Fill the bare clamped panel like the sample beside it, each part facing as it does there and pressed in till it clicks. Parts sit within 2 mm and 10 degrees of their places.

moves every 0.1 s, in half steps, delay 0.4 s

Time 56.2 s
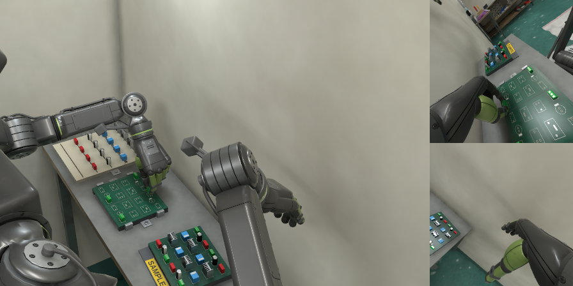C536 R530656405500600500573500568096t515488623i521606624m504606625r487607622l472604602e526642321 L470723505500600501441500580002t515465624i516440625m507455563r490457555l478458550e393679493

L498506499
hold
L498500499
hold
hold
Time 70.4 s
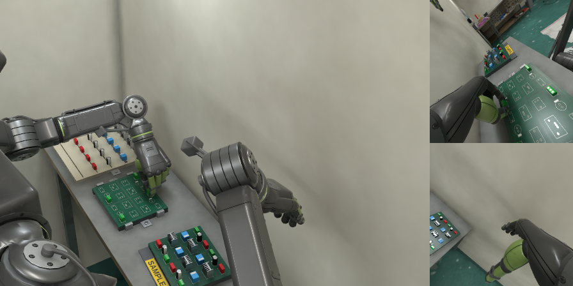C536 R530656405500600500573500568096t515488623i521606624m504606625r487607622l472604602e526642321 L470725505504600496444505583003t517466624i517441626m507455563r490457556l478458551e395679492

L496496498t500503501
L496490498t500504501
L497482501t500502501i500499500m500500501
L496474503t499500500i499499500m500501505r500500503l500501501
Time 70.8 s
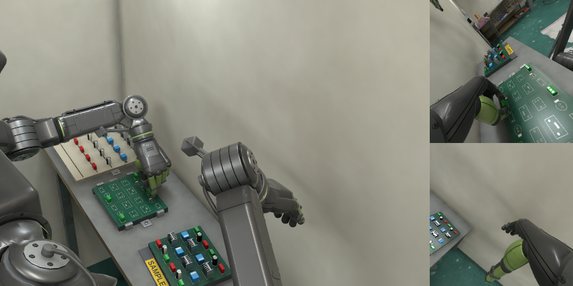C536 R530656405500600500573500568096t515488623i521606624m504606625r487607622l472604602e526642321 L471725505504600496444505583006t517468623i517438626m507455563r490457556l478458551e395679492

L493476505504500502500m500501506r500501504l501502505
L490482510505500503500t499499500r500504505l501503505
L486490513505500503500m499500506r500502505l501501506
L486496513504500505500t499500500r500500504
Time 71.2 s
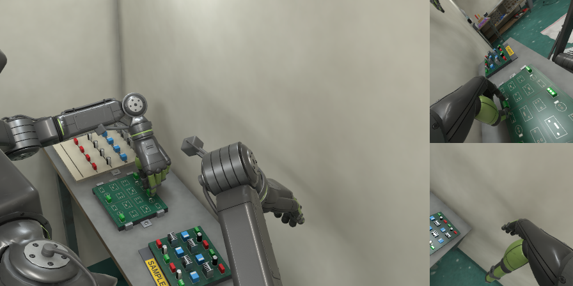C536 R530656405500600500573500568096t515488623i521606624m504606625r487607622l472604602e526642321 L470723505504600496444505583010t517471624i517437626m507456563r490457556l478458551e395679492

L490500510504500505500m500500504r500499503l500499503
Lm500500502r500500502l500500502
hold
Lr500501501
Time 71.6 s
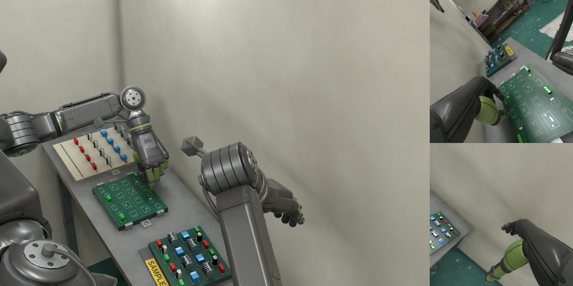C536 R530656405500600500573500568096t515488623i521606624m504606625r487607622l472604602e526642321 L468720508501600500444501583009t516470624i516436626m506457571r490460563l478461557e393678494

hold
L496502498
L496506498
L499510497i499500500
L500516496
L500524496
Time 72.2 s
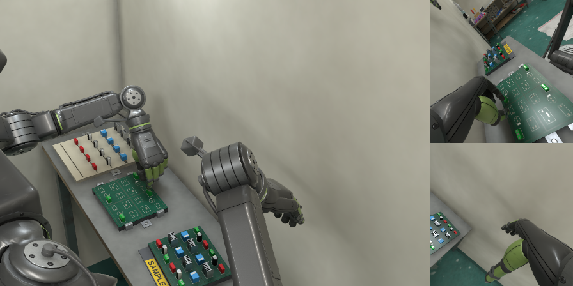C536 R530656405500600500573500568096t515488623i521606624m504606625r487607622l472604602e526642321 L467720509500600501444499583009t515470624i516436626m506457574r490460566l478461560e393677494

L499534497500498500500i499497500
L497538501i499494501
Li498491503
L492526507i498488504
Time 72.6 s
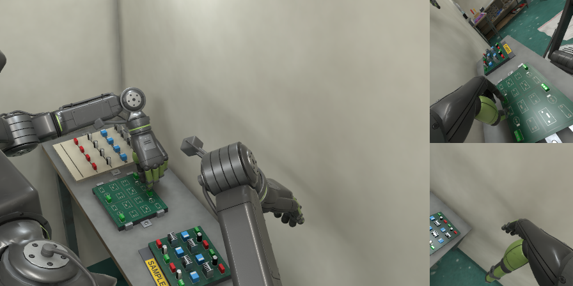C536 R530656405500600500573500568096t515488623i521606624m504606625r487607622l472604602e526642321 L468722508500600501444499583008t515470624i516439625m506457574r490460566l478461560e393678494

L491514509i497485505
L491504509i497484505
L492496507i497485504
L495492504i497487503
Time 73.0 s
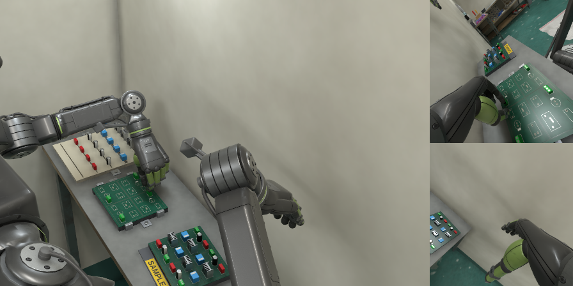C536 R530656404500600500573500568096t515488623i521606624m504606625r487607622l472604602e526642321 L469723507502600500444501583005t515470624i517445622m506457574r490460566l478461560e394678493

L498490499
L497490496i499496500
L496494498i501506498
Li501508498
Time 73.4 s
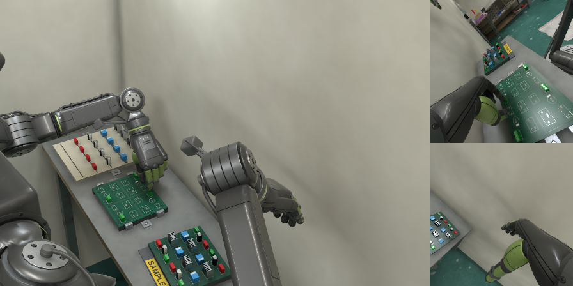C536 R530656405500600500573500568096t515488623i521606624m504606625r487607622l472604602e526642321 L467722509500600500444500583009t515470624i515436626m506457574r490460566l478461560e393678494

Li501507498
hold
L498494499i500502500
L498490499
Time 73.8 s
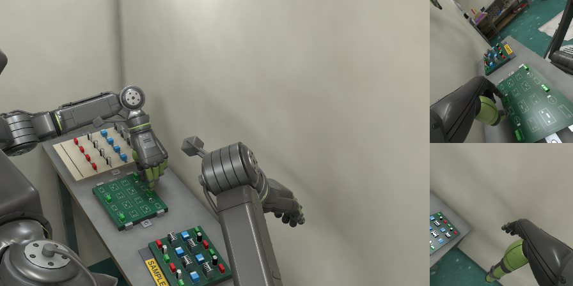C536 R530656405500600500573500568096t515488623i521606624m504606625r487607622l472604602e526642321 L467720509500600501444499583013t515471624i514429627m506457574r490460566l478461560e393677494

L494486503500498500500
L486482513500494500500
L472484528500484500500
L452490547500472500500
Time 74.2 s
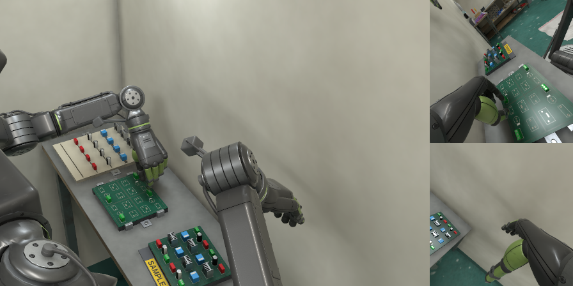C536 R530656405500600500573500568096t515488623i521606624m504606625r487607622l472604602e526642321 L467720509500600501444499583010t515471624i515436625m506457574r490460566l478461560e393677494

L434496564500462500500
L422498578498456499500
L419500584498452499500
L418500585500450500500e431484506
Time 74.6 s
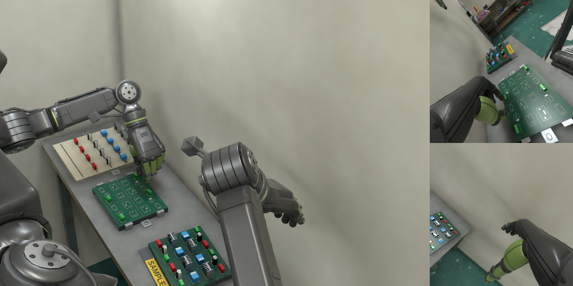C536 R530656405500600500573500568096t515488623i521606624m504606625r487607622l472604602e526642321 L465717512500600501439499579009t515470624i515436626m506457574r490460566l478461560e390676495

L421500580500454500500
L426500574500458500500
L441506559502464501500
L460512540502476501500
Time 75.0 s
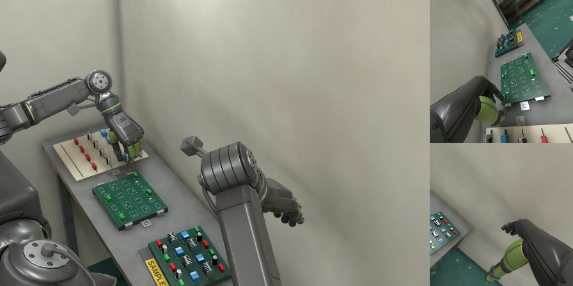C536 R530656405500600500573500568096t515488623i521606624m504606625r487607622l472604602e526642321 L449717528500600500417500556009t515470624i515436626m506457574r490460566l478461560e375676497

L478514520500486500500
L492508507
L497504501
L501500498
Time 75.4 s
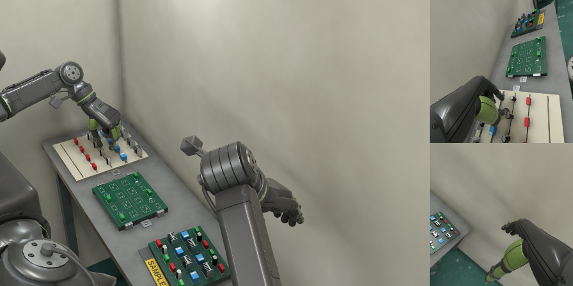C536 R530656405500600500573500568096t515488623i521606624m504606625r487607622l472604602e526642321 L433718544500600500404500527009t515470624i515436626m506457574r490460566l478461560e364673497

hold
hold
hold
hold
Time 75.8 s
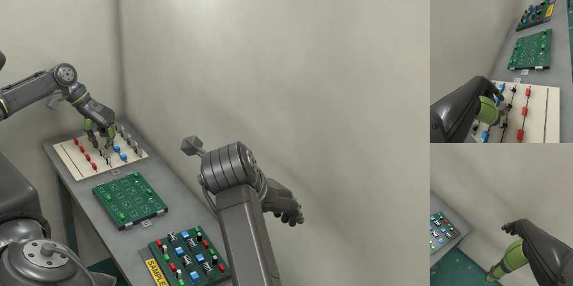C536 R530656405500600500573500568096t515488623i521606624m504606625r487607622l472604602e526642321 L430720547500600500402500521009t515470624i515436626m506457574r490460566l478461560e363673496

L500496496
hold
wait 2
L498508499502500501500
L500516500
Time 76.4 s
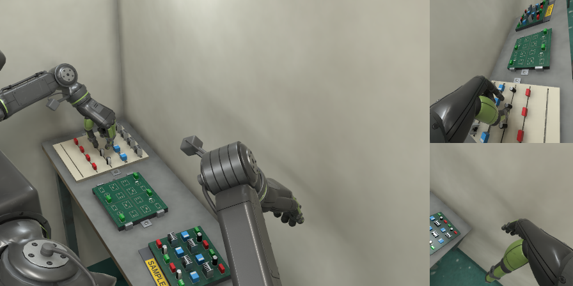C536 R530656405500600500573500568096t515488623i521606624m504606625r487607622l472604602e526642321 L431720547500600500402500521009t515470624i515436626m506457574r490460566l478461560e363673496

L501516498
L499510497
L499508497
Lt500495500i501506500
L498500499500498500500
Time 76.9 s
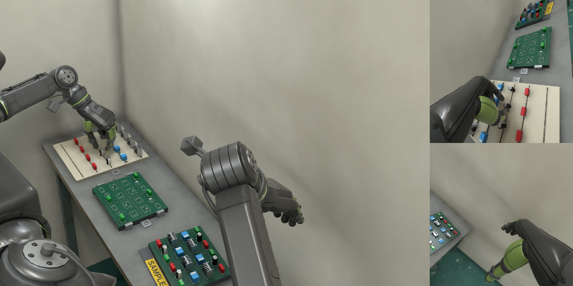C536 R530656405500600500573500568096t515488623i521606624m504606625r487607622l472604602e526642321 L431722547499600501402499521009t515470624i515436626m506457574r490460566l478461560e363674496

L498498499500496500500i501506500
Lt500496500i500506500
Lt500497499i500505499
L498500499t501490497i502510496m500500498r500499498l501500498
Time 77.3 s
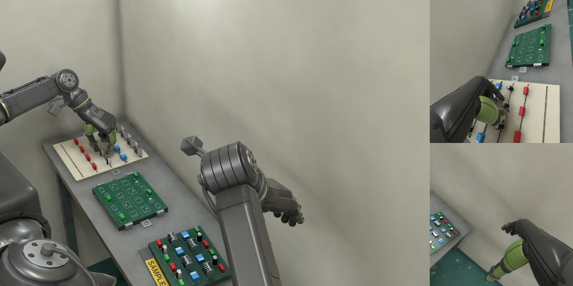C536 R530656405500600500573500568096t515488623i521606624m504606625r487607622l472604602e526642321 L431724547499600501402499521007t515469624i515437626m506457574r490460566l478461560e363674496

Lt502483494i503516493m500500497r500500497
L499500497t502482494i503516493m500500497r500500497l501500497
Lt502482494i503517494m500500497r500500497
Lm500500497r500500497l501500498
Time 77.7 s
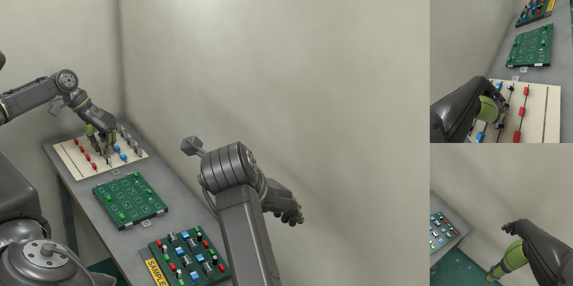C536 R530656405500600500573500568096t515488623i521606624m504606625r487607622l472604602e526642321 L431724547499600501402499519002t515467625i516442626m506457574r490460566l478461560e363674496

Lm500500497r500500497l501500498
L498498499i501517493m500500497r500500497l500500498
L498494499
L499486497t504483494m500500497r500499497l500500498
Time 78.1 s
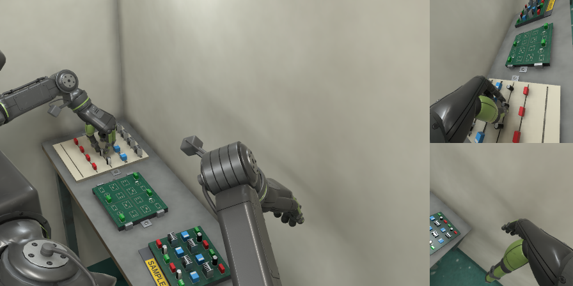C536 R530656405500600500573500568096t515488623i521606624m504606625r487607622l472604602e526642321 L431724547499600501402499519000t515465624i517444626m506457570r490460562l479461556e363675495

L501468494
L504452484
L513454459m500499498r499499499l500499499
L522464433500498500500
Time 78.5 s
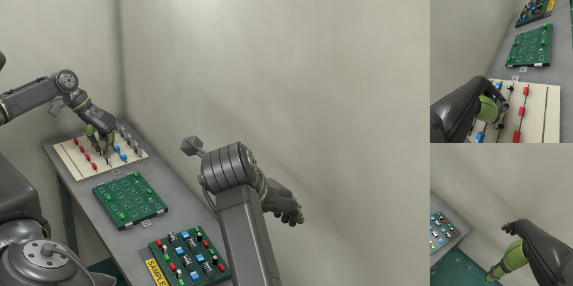C536 R530656405500600500573500568096t515488623i521606624m504606625r487607622l472604602e526642321 L431724547499600501402499519000t514465624i516443626m506457567r491460559l479461554e363674496

L533480409500496500500
L539492394r500498499l500499499
L541498386498498499500
L543498382498498499500
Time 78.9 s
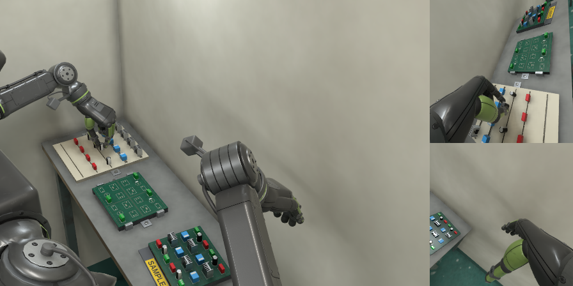C536 R530656405500600500573500568096t515488623i521606624m504606625r487607622l472604602e526642321 L432716543499600501402499519001t515465624i516444626m506456564r490459557l479460552e360673496

L543498382498496499500
L542498384
L540504392
L535514405500498500500
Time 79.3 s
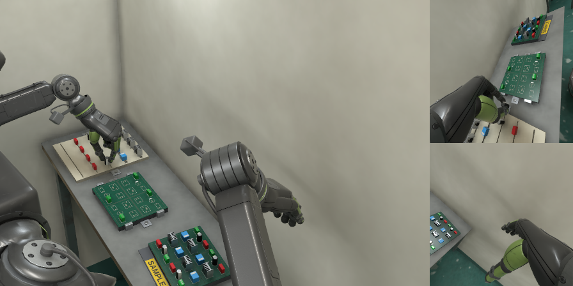C536 R530656405500600500573500568096t515488623i521606624m504606625r487607622l472604602e526642321 L440714521499600501402499517001t515465624i516444626m506455563r490457556l478459551e354676491

L524522434
L513526459499498497500
L504522480
L499512493500500500500
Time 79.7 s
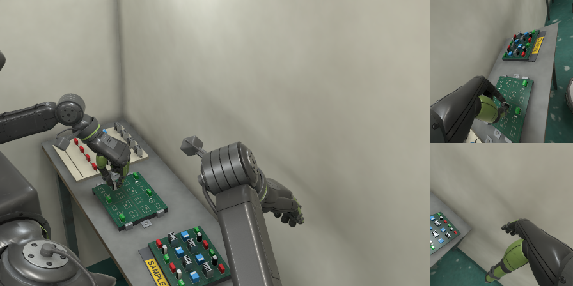C536 R530656405500600500573500568096t515488623i521606624m504606625r487607622l472604602e526642321 L450715496499600501401499516001t515465624i516444626m506455563r490457556l478459551e355682487

L498504499
hold
hold
hold
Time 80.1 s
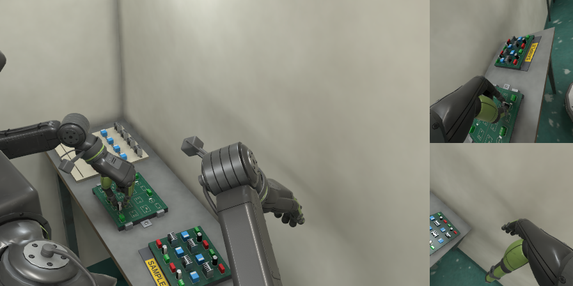C536 R530656405500600500573500568096t515488623i521606624m504606625r487607622l472604602e526642321 L454720486500600501401500514001t515465624i516444626m506455563r490457556l478459551e358687483

hold
L497500501
L496500503
hold
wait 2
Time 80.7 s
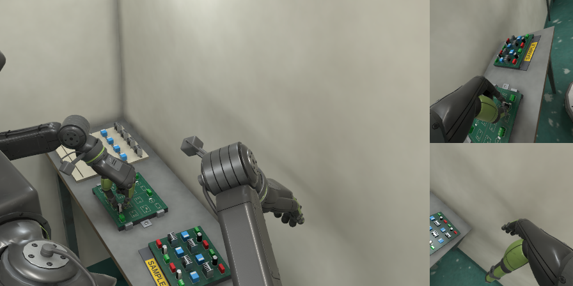C536 R530656405500600500573500568096t515488623i521606624m504606625r487607622l472604602e526642321 L454721486500600501401500514001t515465624i516444626m506455563r490457556l478459551e358687483

L499502497500498500500
L499506497
L499506497
hold
L498500499
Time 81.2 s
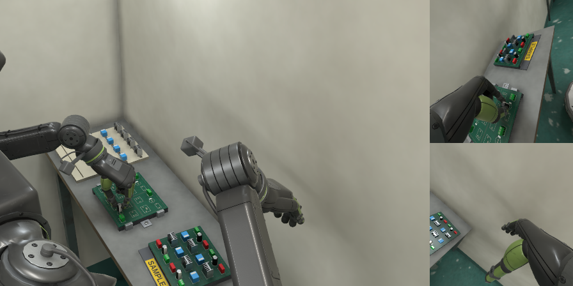C536 R530656405500600500573500568096t515488623i521606624m504606625r487607622l472604602e526642321 L454721486500600501401499514001t515465624i516444626m506455563r490457556l478459551e357687483

L500500500
L499498497
L497498496
L496498498
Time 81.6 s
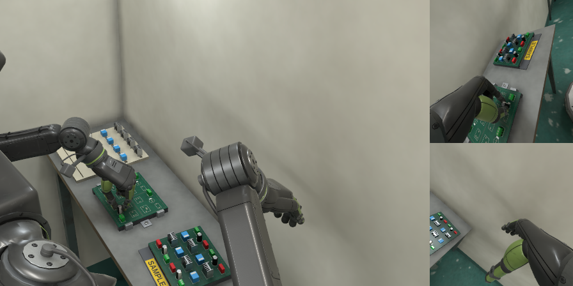C536 R530656405500600500573500568096t515488623i521606624m504606625r487607622l472604602e526642321 L454722486500600501401499513001t515465624i516444626m506455563r490457556l478459551e358687482

L495498502
L497500501
hold
hold
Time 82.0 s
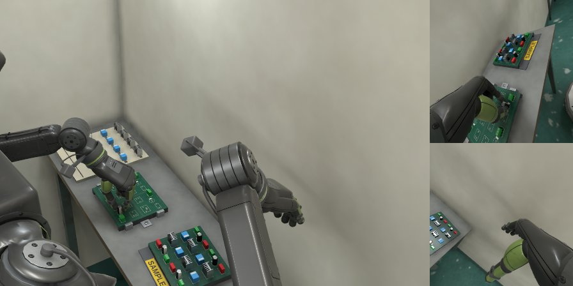C536 R530656405500600500573500568096t515488623i521606624m504606625r487607622l472604602e526642321 L454723486499600501401499513001t515465624i516444626m506455563r490457556l478459551e358688482

hold
Lt501491497i501509497
Lt500501500i500501500
Lt500502500i500498500
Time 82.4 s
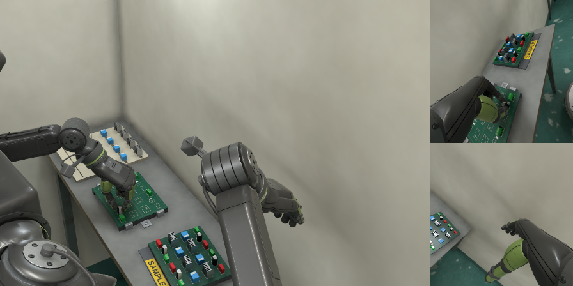C536 R530656405500600500573500568096t515488623i521606624m504606625r487607622l472604602e526642321 L454723486499600501401499513001t515465624i516443626m506455563r490457556l478459551e357687482

Lt500504500i499496500
Li499496500
hold
Lt501500500i500497500m500500502r500502504l500500503
Lt500499500m500501507r500501504l500501503
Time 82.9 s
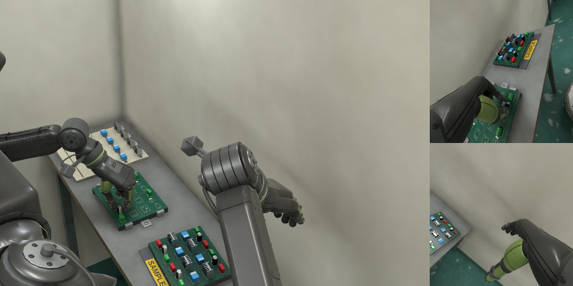C536 R530656405500600500573500568096t515488623i521606624m504606625r487607622l472604602e526642321 L454723486500600501401499513004t515467624i516442626m506455563r490457556l478459551e357687482

L498496499t500499500i500499499m500501505r500502507l501502506
L498490499r500501504
L498482499m500501504r500500503l500500503
L496478500r500500502l500500502
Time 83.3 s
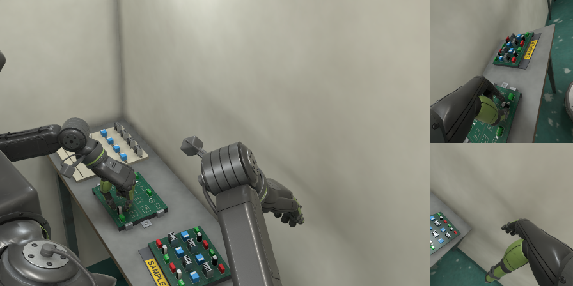C536 R530656405500600500573500568096t515488623i521606624m504606625r487607622l472604602e526642321 L454723486499600501401499513008t515470624i515438626m506455564r490458557l478459552e357687482

L491482500r500500502
L484488500m500500502r500500502
L480492503m500499502r500500502l501500501
L480498503r500501501
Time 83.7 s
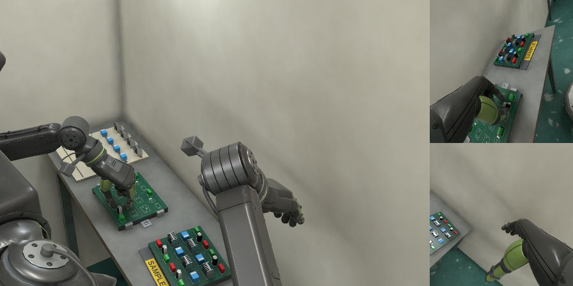C536 R530656405500600500573500568096t515488623i521606624m504606625r487607622l472604602e526642321 L454721486499600501401499514007t515469624i515437625m506457569r490459563l479461557e357687483

L486500501
hold
L496498500
hold
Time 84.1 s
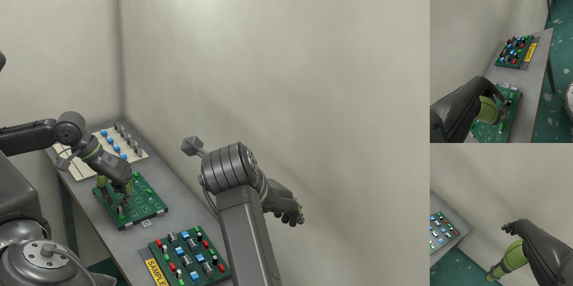C536 R530656405500600500573500568096t515488623i521606624m504606625r487607622l472604602e526642321 L451718486500600501401499513007t515469624i515437625m507457573r490459565l479461559e355685484

L498498499
L498500499
L498506499
L500512500500498500500
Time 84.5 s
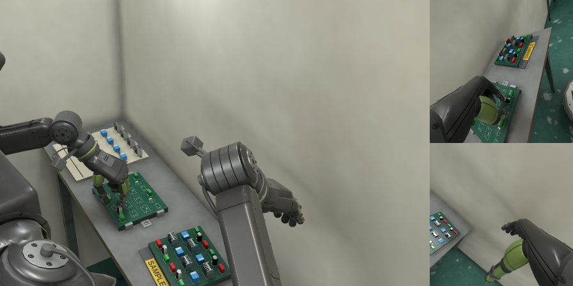C536 R530656405500600500573500568096t515488623i521606624m504606625r487607622l472604602e526642321 L449719487500600501401499514007t515469624i515437625m507457574r490460566l479461559e353684484

L504516497
L503524499
L500534500i499498501
L496536500i499495502
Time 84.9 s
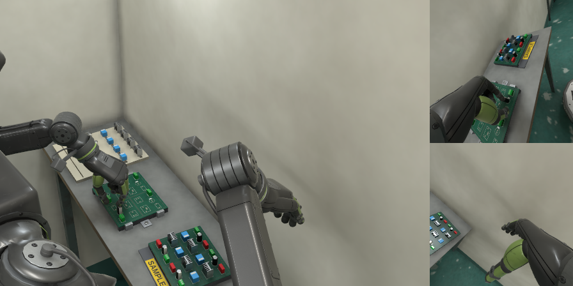C536 R530656405500600500573500568096t515488623i521606624m504606625r487607622l472604602e526642321 L449720487500600501401499513007t515469624i515437625m507457574r490460566l479461559e353685483

Li498492503
L488528501i498489504
L487514500i498487505
L487504500i497487505
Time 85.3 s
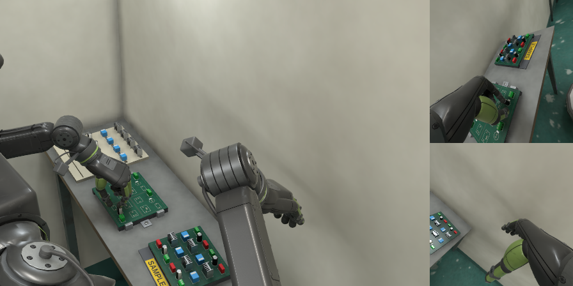C536 R530656404500600500573500568096t515488623i521606624m504606625r487607622l472604602e526642321 L451721486502600501401502513004t515469624i517444622m507457574r490460566l479461559e354686482

L488496501i498487504
L492494502
L497492501i499491501
L498490499i499496499
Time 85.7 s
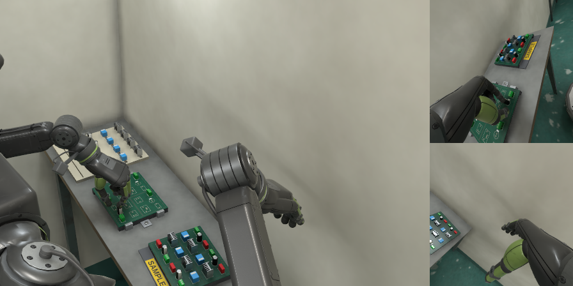C536 R530656404500600500573500568096t515488623i521606624m504606625r487607622l472604602e526642321 L450720486501600501401501513005t515469624i516441625m507457574r490460566l479461559e353686483

Li501505498
Li501507498
Li501506499
hold
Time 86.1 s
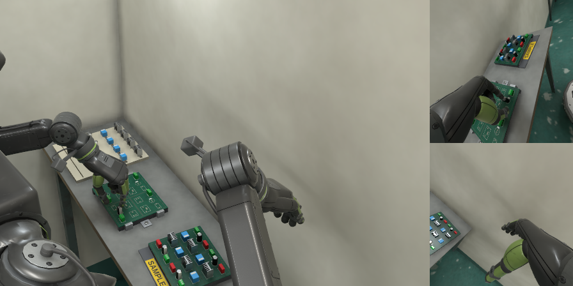C536 R530656405500600500573500568096t515488623i521606624m504606625r487607622l472604602e526642321 L449719487500600501401500513011t515469624i514430628m507457574r490460566l479461559e353685483

Lt500501500i500500499
L500494500i500499500
L497490505500494500500
L492490514500484500500
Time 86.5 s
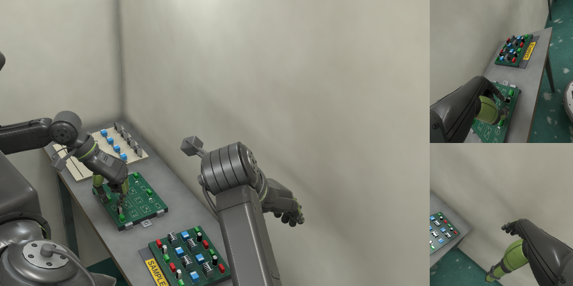C536 R530656405500600500573500568096t515488623i521606624m504606625r487607622l472604602e526642321 L449719487499600501401499513008t515469624i515437626m507457574r490460566l479461559e353684484

L485492533500468500500
L476496553498446499500e480506482
L469498570498428499500e480514474
L466500581498416499500e490520472
L465498588498412499500e503524472
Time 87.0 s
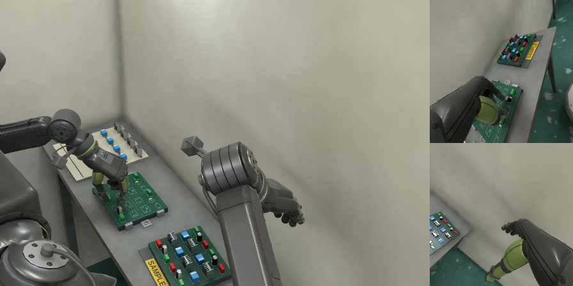C536 R530656405500600500573500568096t515488623i521606624m504606625r487607622l472604602e526642321 L449717488499600501400499507009t515470624i515436626m507457574r490460566l479461559e352684484

L464498589498410499500
L465500588498408499500
L463500587500408500500
L463498587500410500500
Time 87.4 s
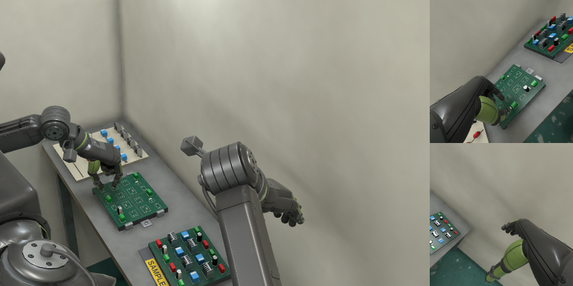C536 R530656405500600500573500568096t515488623i521606624m504606625r487607622l472604602e526642321 L443717503500600499409500459009t515470624i515436626m507457574r490460566l479461559e348686479

L465498588501410498500
L465498588501410498500
L465498588500410500500
L465498586500410500500e582490530
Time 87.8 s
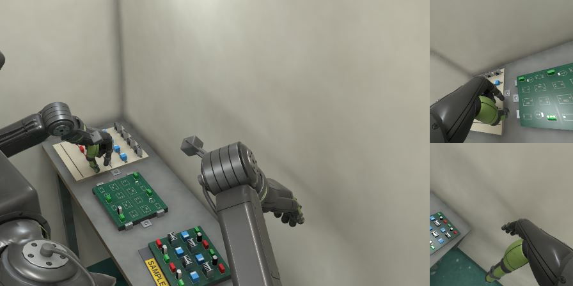C536 R530656405500600500573500568096t515488623i521606624m504606625r487607622l472604602e526642321 L435717522503600498455500411009t515470624i515436626m507457574r490460566l479461559e354692475

L465498586503410499500e584478538
L466498584503412499500
L467498578502418501500
L476502562502434501500
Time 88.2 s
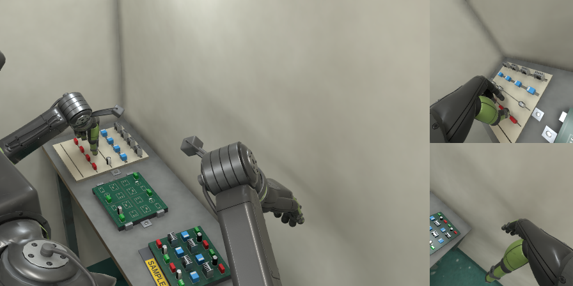C536 R530656405500600500573500568096t515488623i521606624m504606625r487607622l472604602e526642321 L427717541505600500521499402009t515470624i515436626m507457574r490460566l479461559e370695476

L485510542502456501500
L490512524502474501500
L495506509
L497502501500498500500
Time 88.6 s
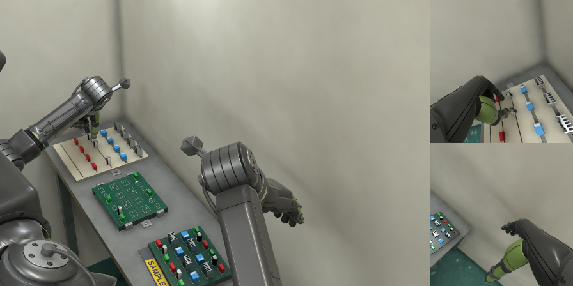C536 R530656405500600500573500568096t515488623i521606624m504606625r487607622l472604602e526642321 L419717559505600504576499435009t515470624i515436626m507457574r490460566l479461560e387689485

L498500499
hold
hold
hold
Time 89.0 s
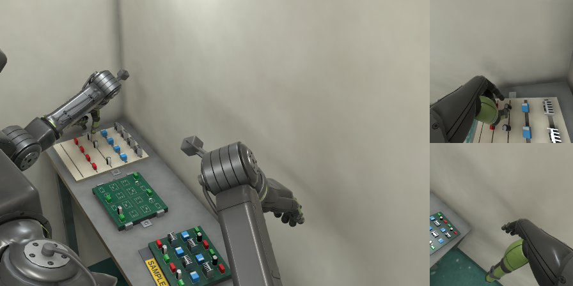C536 R530656405500600500573500568096t515488623i521606624m504606625r487607622l472604602e526642321 L417720566503600506589500454009t515470624i515436626m507457574r490460566l479461559e394684488

hold
L497508496501500498500
L497516496
L499518497
L498512499
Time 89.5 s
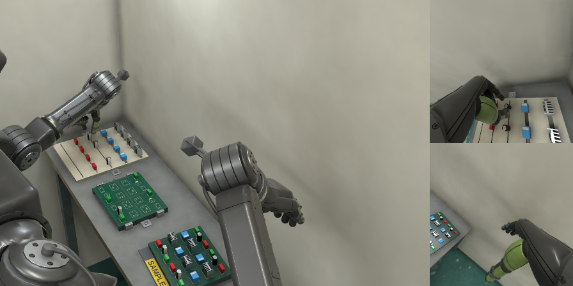C536 R530656405500600500573500568096t515488623i521606624m504606625r487607622l472604602e526642321 L417720566503600506589500454009t515470624i515436626m507457574r490460566l479461559e394683488

L498508499
L498504499t500495500i500506500
L498500499500498500500
L498498499500496500500t500495500i500506500
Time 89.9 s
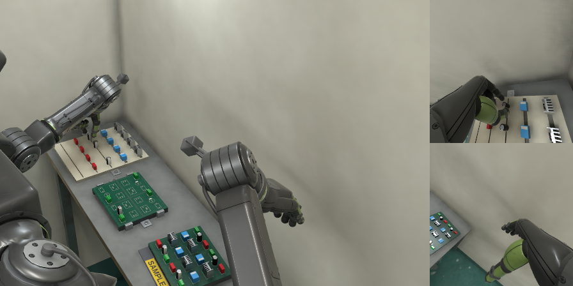C536 R530656405500600500573500568096t515488623i521606624m504606625r487607622l472604602e526642321 L417724565504600506589499454009t515470624i515436626m507457574r490460566l479461560e394684487

L498498499t500495500i501506500
Lt501495498i501507498
L498500499t501489496i502513495m500500497r500500497l500500498
Lt502483493i503517492
